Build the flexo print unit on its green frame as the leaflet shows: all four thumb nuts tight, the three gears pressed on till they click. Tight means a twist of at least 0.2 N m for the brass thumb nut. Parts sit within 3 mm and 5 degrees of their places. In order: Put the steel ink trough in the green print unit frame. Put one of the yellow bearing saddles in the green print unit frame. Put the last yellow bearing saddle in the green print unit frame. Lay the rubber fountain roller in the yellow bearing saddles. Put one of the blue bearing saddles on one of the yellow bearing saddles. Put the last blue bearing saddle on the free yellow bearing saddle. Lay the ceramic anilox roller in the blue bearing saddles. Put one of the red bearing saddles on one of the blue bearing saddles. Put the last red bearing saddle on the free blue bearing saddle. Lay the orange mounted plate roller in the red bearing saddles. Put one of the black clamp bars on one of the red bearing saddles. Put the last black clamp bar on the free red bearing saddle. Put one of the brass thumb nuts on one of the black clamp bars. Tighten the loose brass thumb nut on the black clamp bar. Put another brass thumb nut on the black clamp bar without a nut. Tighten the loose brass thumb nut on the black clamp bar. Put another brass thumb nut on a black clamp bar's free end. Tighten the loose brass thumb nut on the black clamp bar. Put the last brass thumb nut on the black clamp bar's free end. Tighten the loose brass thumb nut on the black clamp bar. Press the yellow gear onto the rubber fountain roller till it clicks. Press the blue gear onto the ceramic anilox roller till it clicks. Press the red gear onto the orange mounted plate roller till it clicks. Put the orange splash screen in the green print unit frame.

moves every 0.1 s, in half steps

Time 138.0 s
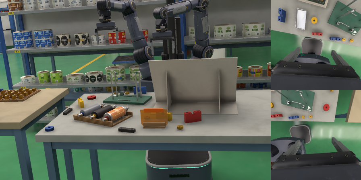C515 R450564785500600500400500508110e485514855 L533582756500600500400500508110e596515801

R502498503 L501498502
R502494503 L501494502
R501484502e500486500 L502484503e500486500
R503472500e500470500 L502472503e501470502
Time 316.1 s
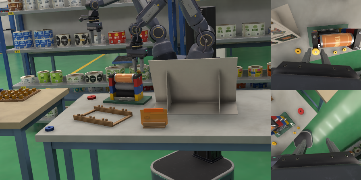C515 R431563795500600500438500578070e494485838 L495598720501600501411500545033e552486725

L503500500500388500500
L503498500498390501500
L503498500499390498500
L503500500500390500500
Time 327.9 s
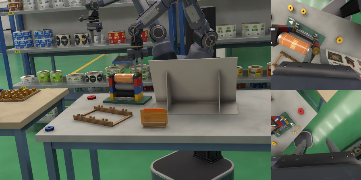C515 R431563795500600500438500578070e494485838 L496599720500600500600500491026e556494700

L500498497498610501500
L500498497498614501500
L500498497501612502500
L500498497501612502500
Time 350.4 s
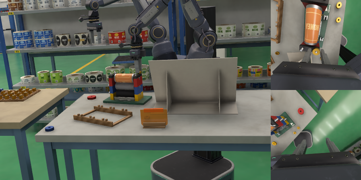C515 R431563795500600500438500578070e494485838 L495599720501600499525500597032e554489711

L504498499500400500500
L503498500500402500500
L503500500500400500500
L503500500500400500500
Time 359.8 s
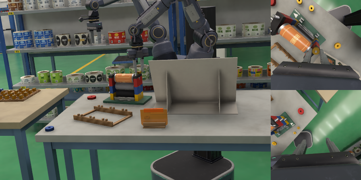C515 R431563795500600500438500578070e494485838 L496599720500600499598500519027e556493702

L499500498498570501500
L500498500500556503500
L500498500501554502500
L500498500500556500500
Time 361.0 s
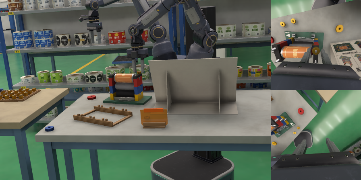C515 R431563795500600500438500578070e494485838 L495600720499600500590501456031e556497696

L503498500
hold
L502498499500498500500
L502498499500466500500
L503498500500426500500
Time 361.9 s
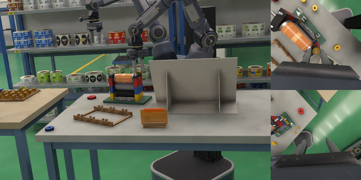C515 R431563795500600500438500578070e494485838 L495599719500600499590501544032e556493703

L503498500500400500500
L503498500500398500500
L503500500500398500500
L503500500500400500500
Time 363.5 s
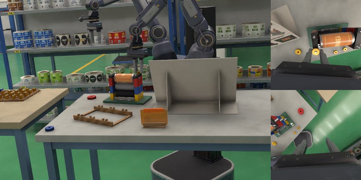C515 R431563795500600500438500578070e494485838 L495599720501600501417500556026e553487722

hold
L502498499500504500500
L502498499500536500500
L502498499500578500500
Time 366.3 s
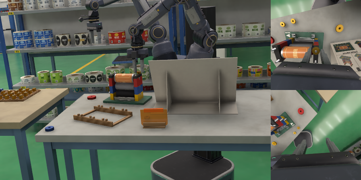C515 R431563795500600500438500578070e494485838 L495599720499600500589501455032e556497696

hold
L502498499500496500500
L502498499500466500500
L503498500500426500500
L503498500500404500500
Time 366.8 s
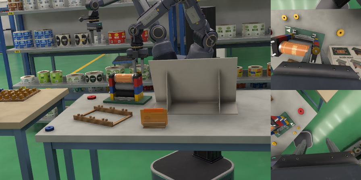C515 R431563795500600500438500578070e494485838 L495599719499600500598500481032e556496698

L503498500500400500500
L503498500500402500500
L503498500498402501500
L503498500498398501500
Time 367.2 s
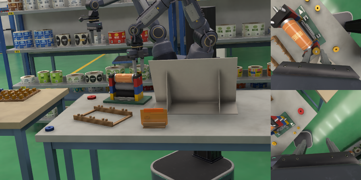C515 R431563795500600500438500578070e494485838 L495599719500600499586501552032e555492704

L503498500500398500500
L503498500500400500500
L503498500500400500500
L503498500500400500500
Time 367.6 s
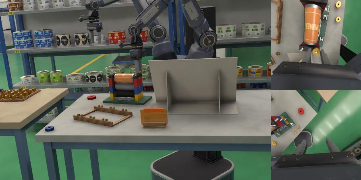C515 R431563795500600500438500578070e494485838 L496599720501600499527501596032e554490711

L503498500500398500500
L503500500500400500500
L503500500500402500500
L503500500500402500500
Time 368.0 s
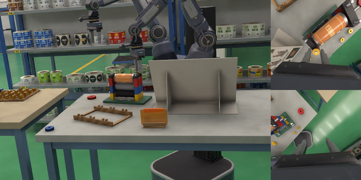C515 R431563795500600500438500578070e494485838 L495599720501600500453501588032e553488717

L503498500500404500500
L503498500500432500500
hold
hold
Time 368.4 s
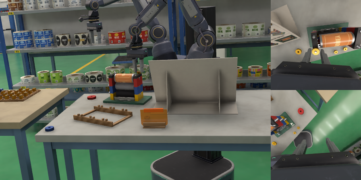C515 R431563795500600500438500578070e494485838 L495599720501600501418501557032e552487722

L502500499498500501468
hold
hold
L504498499
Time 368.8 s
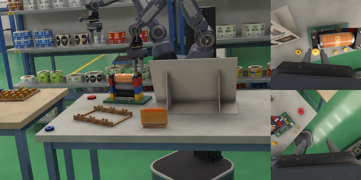C515 R431563795500600500438500578070e494485838 L495599720501600500417501556026e552487722

hold
hold
L503498500501504502500
L503498500501536502500
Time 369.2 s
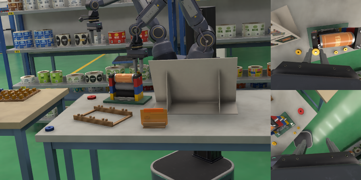C515 R431563795500600500438500578070e494485838 L495599720501600500420500560026e552487722

L503498500502580499500
L502498499500602500500
L502500499500606500500
L504500499500608500500
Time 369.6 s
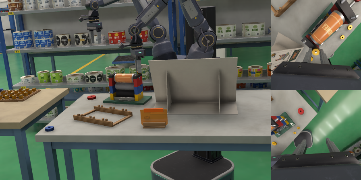C515 R431563795500600500438500578070e494485838 L495599720501600500482500598027e553488716

L504500499500606500500
L503500498500582500500
L503500498500554500500
L503498498500540500500
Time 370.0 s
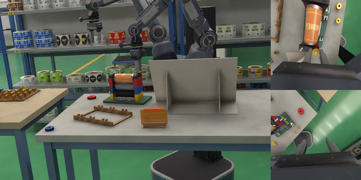C515 R431563795500600500438500578070e494485838 L495599720501600500535500594026e554490710

L502498496498536501500
L502498496498534501500
L502500496500536500500
L502500496500560500500
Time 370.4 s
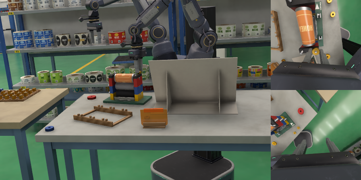C515 R431563795500600500438500578070e494485838 L496599720501600500560500580026e555491707

L500500497498586501500
L500500497498580501500
L500498497500556500500
L500498497500540500500
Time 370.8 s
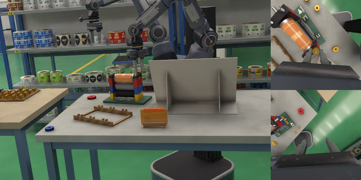C515 R431563795500600500438500578070e494485838 L496599720501600500592500540026e555493703

L499500498498536501500
L499500498500536503500
L500500500501536502500
L499498498500540500500
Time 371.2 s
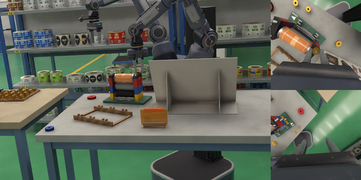C515 R431563795500600500438500578070e494485838 L496599720500600500599500514026e556494701

L500498500498548501500
L500498500500552503500
L500500500501554502500
L500500500500554500500
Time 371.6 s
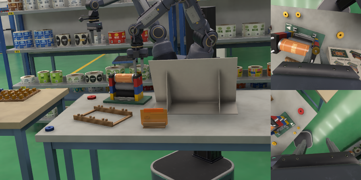C515 R431563795500600500438500578070e494485838 L496599719500600499597500476027e556496698

L500500500500554500500
L501500502501536502500
L501500502501514502500
hold
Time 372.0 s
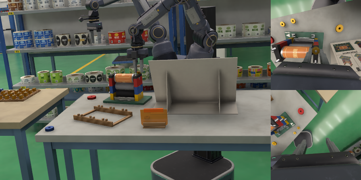C515 R431563795500600500438500578070e494485838 L495599719499600500590501455026e556497695

hold
L503498500500508500500
L503498500500518500500
L503498500500522500500
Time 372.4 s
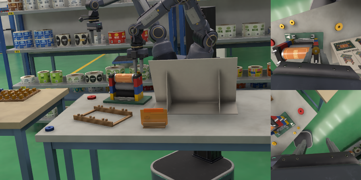C515 R431563795500600500438500578070e494485838 L495599719499600500586500448026e556497695

L503500500500520500500
L503500500500514500500
hold
hold
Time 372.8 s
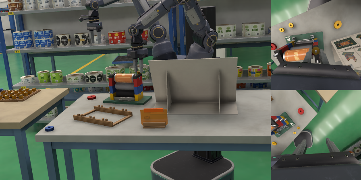C515 R431563795500600500438500578070e494485838 L495599720499600500582500442026e556498694

L503500500500508500500
L503500500500514500500
hold
hold
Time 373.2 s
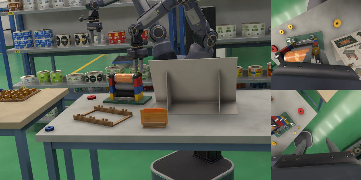C515 R431563795500600500438500578070e494485838 L495599720500600500578500437026e556498694

L502498499500502500514
L502498499500502500510
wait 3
L503500500
hold
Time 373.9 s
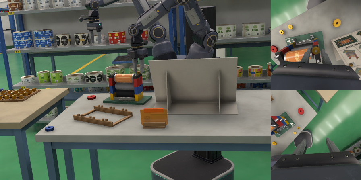C515 R431563795500600500438500578070e494485838 L495599719500600500578500437036e556498694

hold
hold
L502474503501494502500
L501454509501486502500
L497466517500470500500
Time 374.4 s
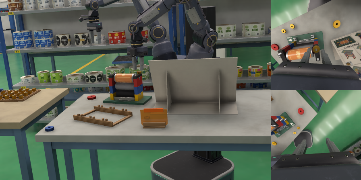C515 R431563795500600500438500578070e494485838 L495595720499600500581501441036e559496695

L489488523499454498500
L485500528500444500500
L485502530498438501507
L487506534500434500500
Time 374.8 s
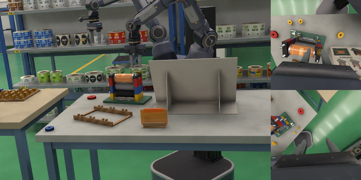C515 R431563795500600500438500578070e494485838 L492594726499600499597500477036e555495701

L486512532500436500500
L483520532500436500500
L485526530500438500500
L486532532501436502500
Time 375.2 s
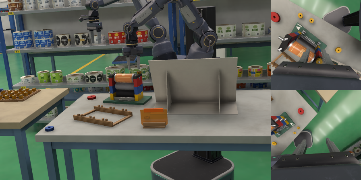C515 R431563795500600500438500578070e494485838 L488598733500600499597500524043e548495708

L486536532500434503500
L486536532500436500500
L486536532500438500500
L485536530500436500500
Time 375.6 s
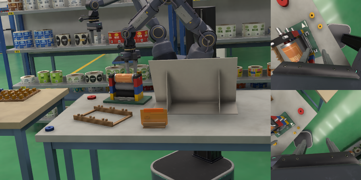C515 R431563795500600500438500578070e494485838 L485606740501600499575500567043e540497716

L485536530498436501500
L486538532500436503500
L486538532501436502500
L486538532500436500500
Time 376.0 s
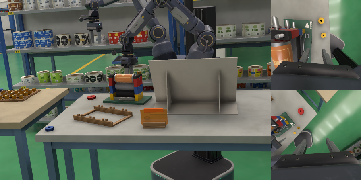C515 R431563795500600500438500578070e494485838 L481614747501600499536500593043e533501726

L485536530500436500500
L486536532501436502500
L486536532501436502500
L487534529498442501500
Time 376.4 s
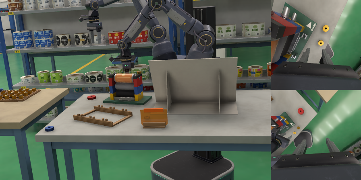C515 R431563795500600500438500578070e494485838 L477623754501600500488500599043e527506736

L489530525498448501500
L491522519501462502500
L497514512501474502500
L499506506500488500500
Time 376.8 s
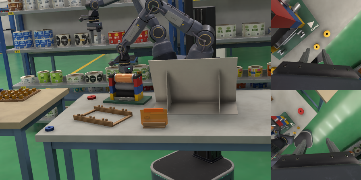C515 R431563795500600500438500578070e494485838 L475628758501600500459500591043e524510743

L501500502500496500500
hold
hold
hold
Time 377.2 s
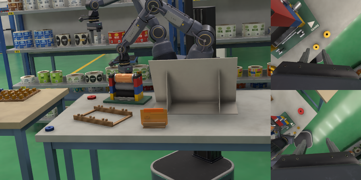C515 R431563795500600500438500578070e494485838 L475628758501600500457500590043e524510744

L503524500501502502496
L502546503
L501550502
L502538499
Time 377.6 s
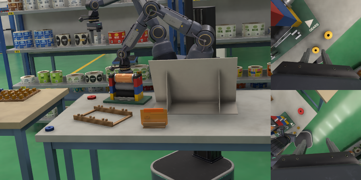C515 R431563795500600500438500578070e494485838 L475637759500600500458500591039e521515745

L502520499
hold
hold
L503498500500500500461
hold
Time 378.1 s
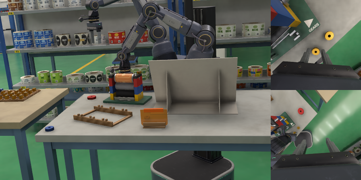C515 R431563795500600500438500578070e494485838 L475639759500600500458500591039e520517745

L503500500
hold
hold
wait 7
L502470496
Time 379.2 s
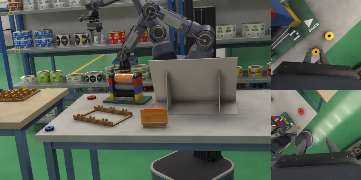C515 R431563795500600500438500578070e494485838 L475639759500600500458500591026e520517745

L500436493500498500500
L495404486498492501500
L490386480500488500500
L489374474500486500500
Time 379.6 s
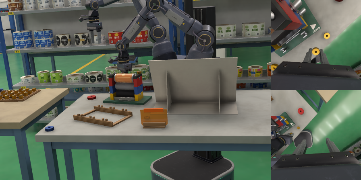C515 R431563795500600500438500578070e494485838 L473620756500600500454500589026e527506742

L487374468500484500500
L477382455500476500500
L469398436500466500500
L457426413500454500500
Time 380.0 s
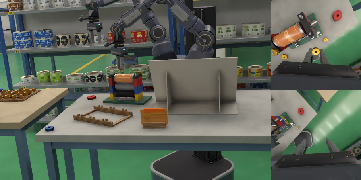C515 R431563795500600500438500578070e494485838 L468596746500600500439500579026e535497737

L449458399500446500500
L449488399500446500500
L456506411500452500500
L467510433498464501500
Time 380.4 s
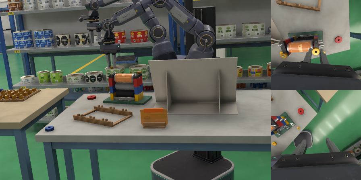C515 R431563795500600500438500578070e494485838 L457591725500600500413500550026e530503731

L480508455498476501500
L491504477498488501500
L499500491
hold
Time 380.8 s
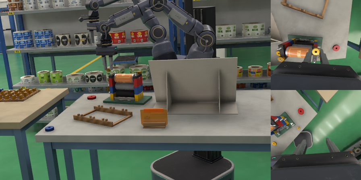C515 R431563795500600500438500578070e494485838 L454593719500600500408500540026e527507729

hold
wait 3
L510500510
L514504519501498502500
L511506519
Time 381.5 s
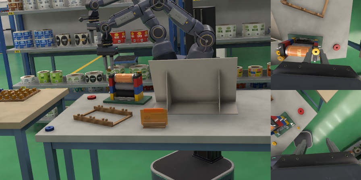C515 R431563795500600500438500578070e494485838 L455593721500600500408500539026e528506730

L508508511502500499500
L505506506
L504502502
hold
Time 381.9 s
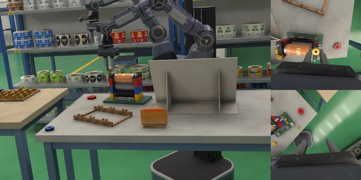C515 R431563795500600500438500578070e494485838 L456595723500600501408500539026e528506730

hold
hold
L502502499
L502508499
L504510499
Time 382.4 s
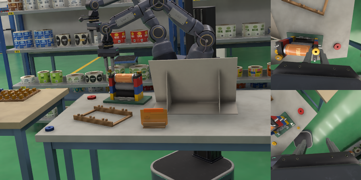C515 R431563795500600500438500578070e494485838 L455596723500600501408500539026e527506730

L504510499
L503510500500500503500
L503510500
hold
